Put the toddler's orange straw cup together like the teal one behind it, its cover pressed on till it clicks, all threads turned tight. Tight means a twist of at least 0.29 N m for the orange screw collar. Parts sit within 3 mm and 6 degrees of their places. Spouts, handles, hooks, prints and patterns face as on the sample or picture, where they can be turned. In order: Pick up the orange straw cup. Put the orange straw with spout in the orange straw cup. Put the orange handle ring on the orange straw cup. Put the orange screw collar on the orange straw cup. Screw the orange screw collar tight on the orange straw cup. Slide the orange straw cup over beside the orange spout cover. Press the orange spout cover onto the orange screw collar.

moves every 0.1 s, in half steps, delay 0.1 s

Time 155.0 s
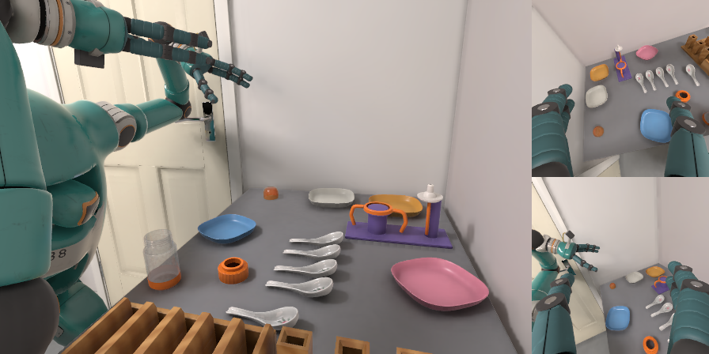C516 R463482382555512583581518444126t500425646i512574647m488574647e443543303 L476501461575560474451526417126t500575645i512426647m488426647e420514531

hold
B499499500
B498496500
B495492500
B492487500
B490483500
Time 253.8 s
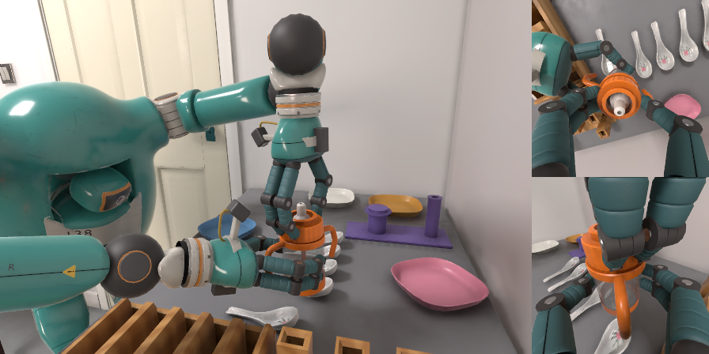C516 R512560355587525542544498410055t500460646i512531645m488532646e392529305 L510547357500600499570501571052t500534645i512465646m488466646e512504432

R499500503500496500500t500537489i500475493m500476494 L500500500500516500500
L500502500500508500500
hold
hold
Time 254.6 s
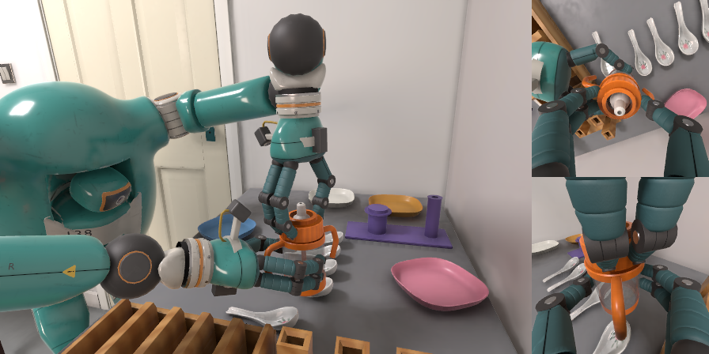C516 R512560355587525542544498410055t500460646i512531645m488532646e392529305 L510547357500600498575501566052t500534645i512465646m488466646e512504432

R498500505500498500500t500529493i500482496m500482496
Rt500510499i500494499m500494499
Rt500499500i500501500m500501500
Rt500498500i500502500m500502500
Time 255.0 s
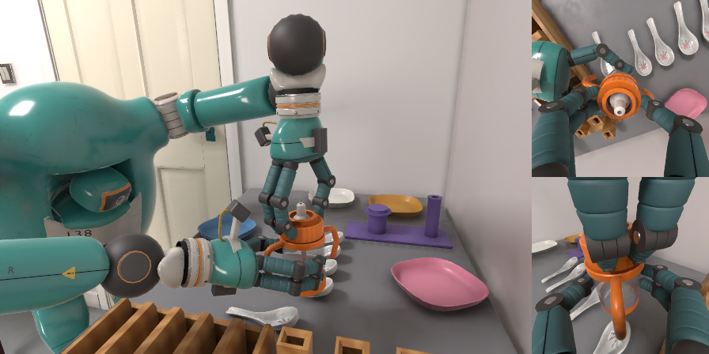C516 R512560355588525541543497410057t500458646i512531645m488533646e392531305 L510547357500600498575501566052t500534645i512465646m488466646e512504432

Rt500498499i500503500m500503500
Rt500497499i500504500m500504500
Rt500489500i500517501m500514501
Ri500518501m500516501
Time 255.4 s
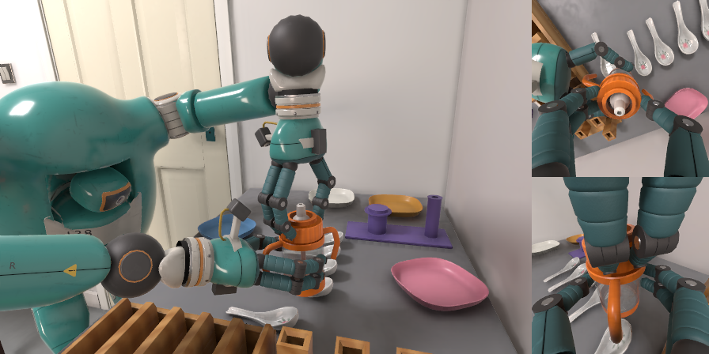C516 R512560356587525543545498410064t500455645i512536645m488536646e392529305 L510547357500600499576501564052t500534645i512465646m488465646e512504432

Rt500494500i500513501 L500498500
hold
hold
hold
Rm500501500
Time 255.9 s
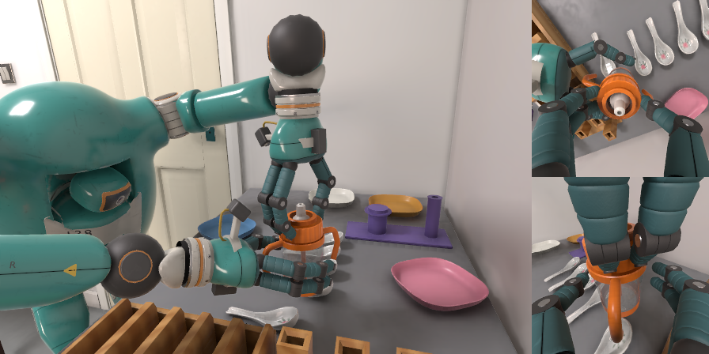C516 R512560356587525543545498411087t500447646i512551646m488551647e393528305 L510547357500600498577501564052t500534645i512465646m488465646e512504432

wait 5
R480494492
R459488481
R440484470
R429480467
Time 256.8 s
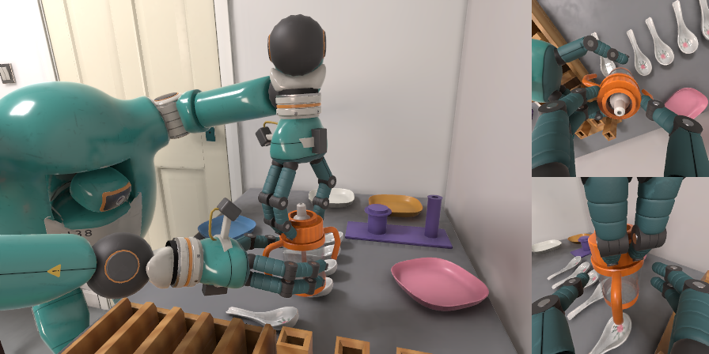C516 R507559354587525543545497411088t500447646i512551646m488552647e388527303 L510547357500600498577501564052t500534645i512465646m488465646e512504432

R428480465
R434482468
R449488475
R463496481
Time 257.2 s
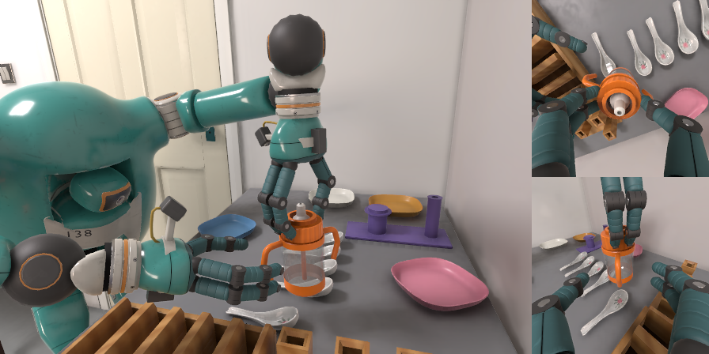C516 R492555346587525542544497410088t500447646i512551646m488552647e373520297 L510547357500600498577501564052t500534645i512465646m488465646e512504432

R481498489
hold
hold
hold
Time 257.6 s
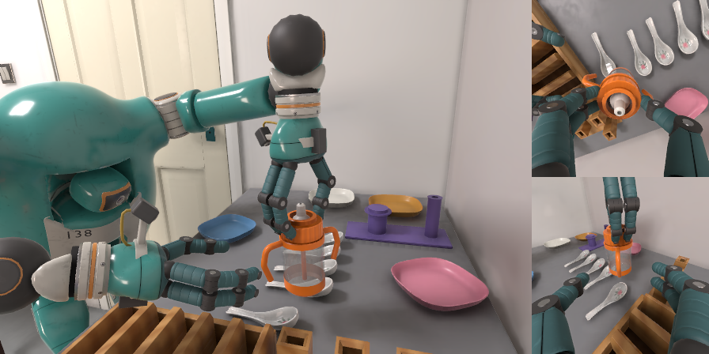C516 R487554343587525543545497411088t500447646i512551646m488552647e369516296 L510547357500600498577501564052t500534645i512465646m488465646e512504432

R500500500
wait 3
B500499502
B500498505
B499496508
B499495510
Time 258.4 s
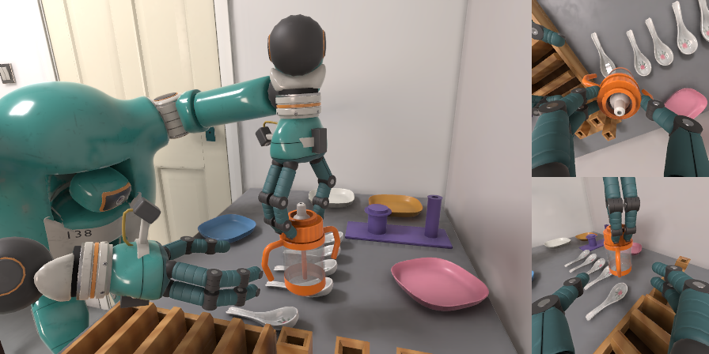C516 R488554344587525543545497411088t500447646i512551646m488552647e369516296 L510547358500600498576501565052t500534645i512465646m488465646e512504432

B499495512
B498495514
B498494515
B499493516
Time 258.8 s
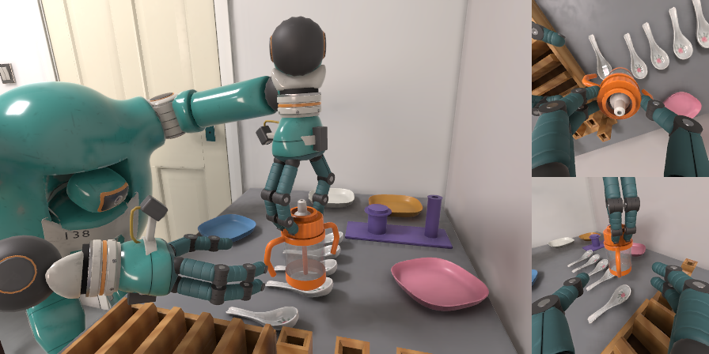C516 R489554346585525547549497413088t500447646i512551646m488552647e372516294 L511547361500600498574501568052t500534645i512465646m488465646e510504436

B499493517
B498493517
B498493516
B498494515
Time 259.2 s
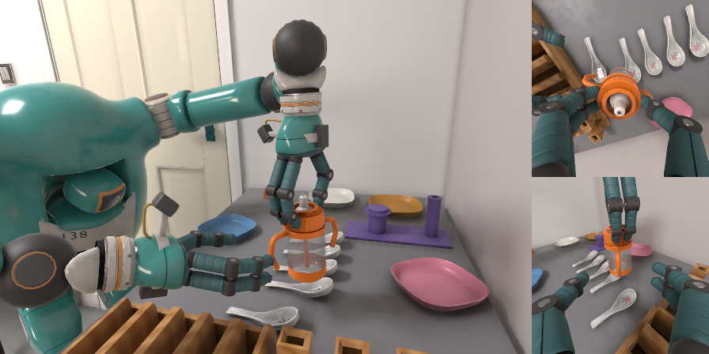C516 R491554350582525551553497415088t500447646i512551646m488552647e377516292 L512547366500600498570501571052t500534645i512465646m488465646e507504441

B499494513
B499495512
B499496510
B499497508
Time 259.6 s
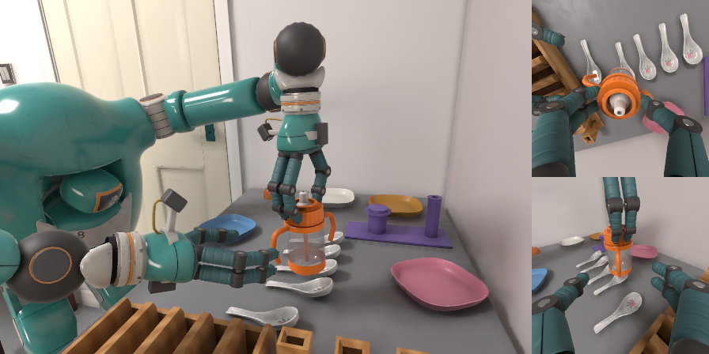C516 R492554354580525554556497418088t500447646i512551646m488552647e381516291 L513547370500600498567501574052t500534645i512465646m488465646e505504445

B500498505
B500499503
hold
B500499503
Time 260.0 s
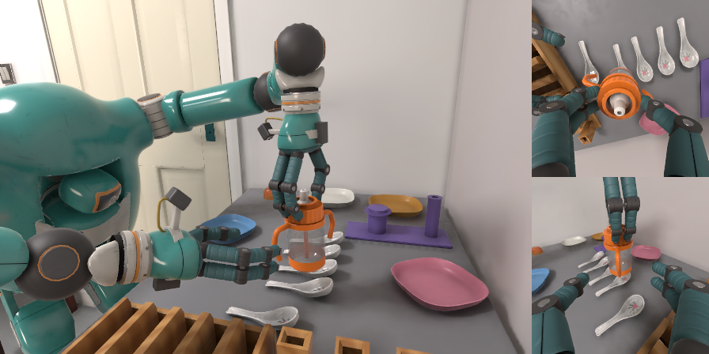C516 R492554355579525556558497419088t500447646i512551646m488552647e382516290 L513547372500600498566501575052t500534645i512465646m488465646e504504446

B499497505
B499496508
B499496510
B499495513
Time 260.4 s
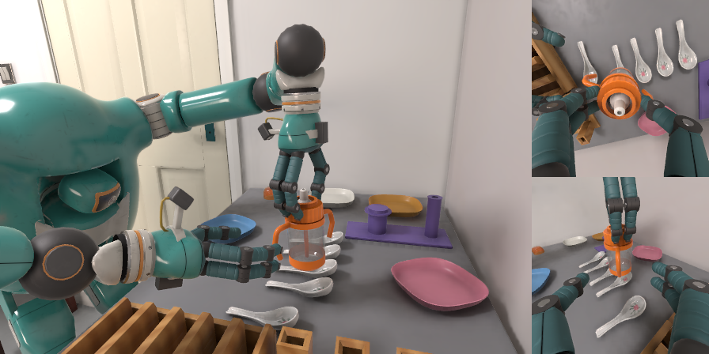C516 R493554356578525557559497419088t500447646i512551646m488552647e384516290 L513547373500600498565501576052t500534645i512465646m488465646e502504447

B498494514
B498493515
B499493516
B499493517
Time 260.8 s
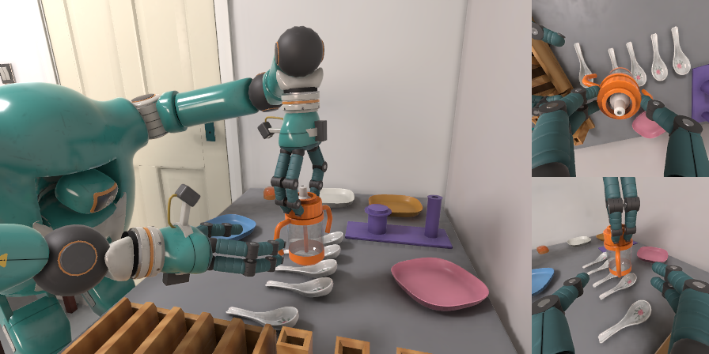C516 R494554360576525560562497422088t500447646i512551646m488552647e387516289 L513547378501600498562501579052t500534645i512465646m488465646e500504451

B498493517
B498493516
B499494515
B499495513
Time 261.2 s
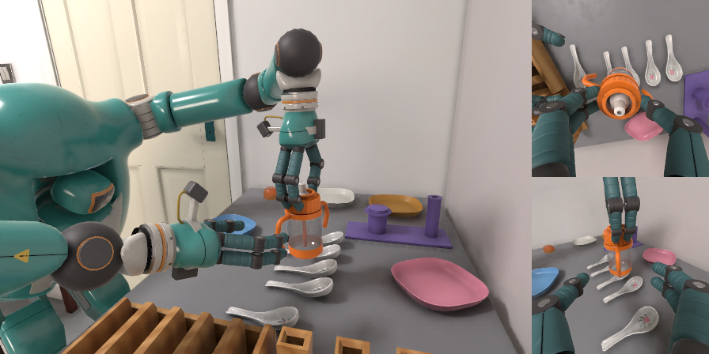C516 R495554364573525564566497425088t500447646i512551646m488552647e392516288 L513547383501600498557501582052t500534645i512465646m488465646e496504455

R502500499501500502500 B499495512
B499496510
B499497507
R500502500 B499498504
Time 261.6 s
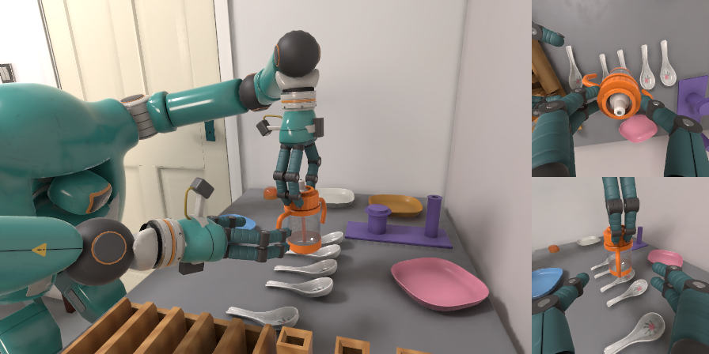C516 R495554367570525567569498428088t500447646i512551646m488552647e396515287 L513547387501600499554501584052t500534645i512465646m488465646e493504459

B500499502
B500499502
B500499503
B499498506
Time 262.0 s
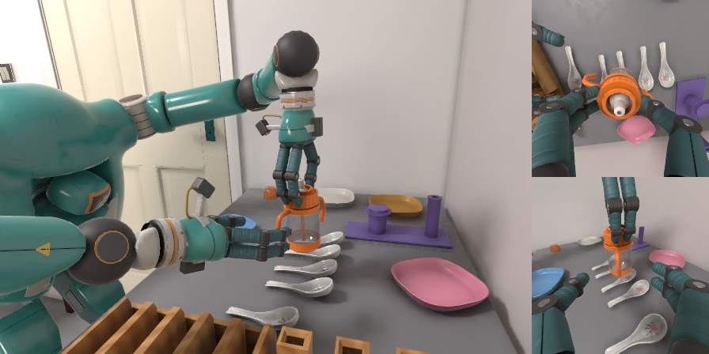C516 R496554368570525567570498429088t500447646i512551646m488552647e397515287 L513547388501600499553501585052t500534645i512465646m488465646e492504459

B499496509
B499495511
B499495512
B499494514
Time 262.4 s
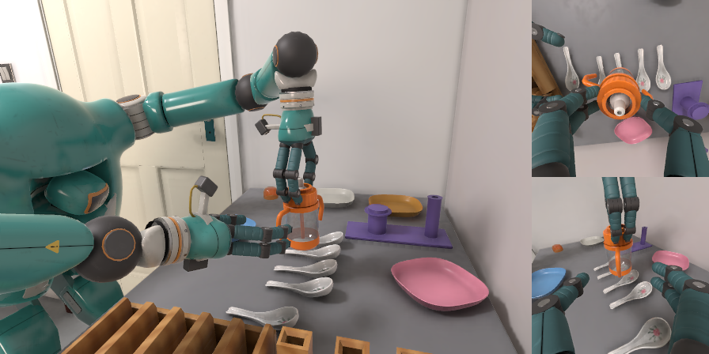C516 R496554370568525569572498430088t500447646i512551646m488552647e399515286 L513547390501600499551501586052t500534645i512465646m488465646e491504461

B498493516
B498493516
B498493516
B499493516
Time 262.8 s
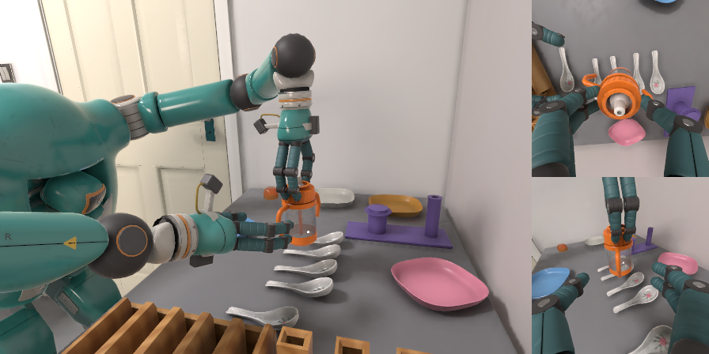C516 R496554373565525572575498434088t500447646i512551646m488552647e404515286 L512547395501600499547501588052t500534645i512465646m488465646e487504465

B499494516
B499494515
B498494513
Lt500467489 B498495512
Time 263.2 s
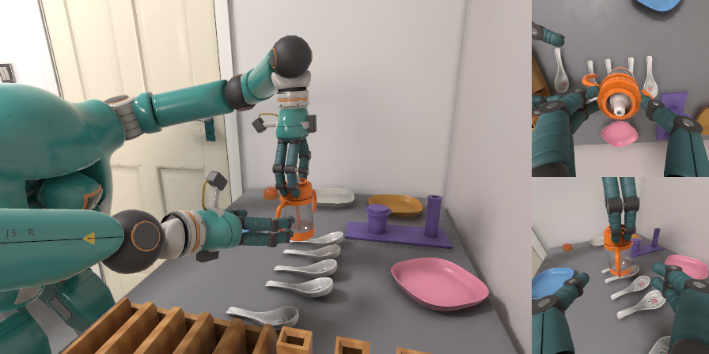C516 R497554377561525575578498437088t500447646i512551646m488552647e408515286 L512547399501600499543501590052t500534645i512465646m488465646e483504468

B499496509
B500497507
B500499504
hold
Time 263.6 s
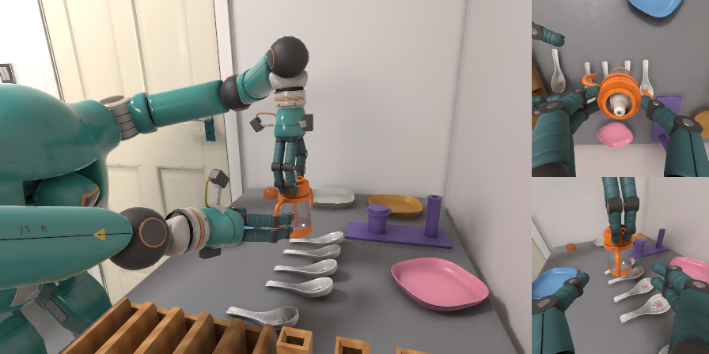C516 R497554380559525577580498440088t500447646i512551646m488552647e411515285 L511547402501600499540501591052t500535645i512465646m488465646e480504470

B500499502
B499498504
B499497506
B499496509
